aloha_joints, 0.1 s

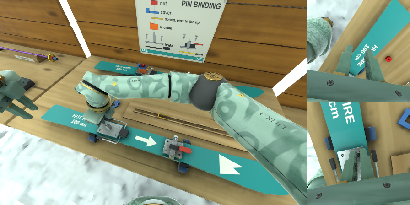R joints 90 -15 -92 75 -131 87 -8, 463 210 81, 8 26 -96, 96 -29 0, 8. L joints 90 85 -69 122 136 -122 -5, 432 403 189, 0 1 -100, 99 10 1, 24. Torso joints 314. Base. Head 0 49. Camera 222 1 503, 62 0 -78, 0 -100 0
[1.566, 1.482, -1.213, 2.129, 2.368, -2.131, -0.085, 0.22, 1.565, -0.264, -1.600, 1.302, -2.287, 1.522, -0.132, 0.07, 0.314, 0.000, 0.000, 0.000, 0.001, 0.850]

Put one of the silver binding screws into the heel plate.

[1.565, 1.482, -1.214, 2.129, 2.366, -2.130, -0.085, 0.22, 1.565, -0.263, -1.604, 1.294, -2.286, 1.523, -0.136, 0.00, 0.314, 0.000, 0.000, 0.000, 0.001, 0.850]
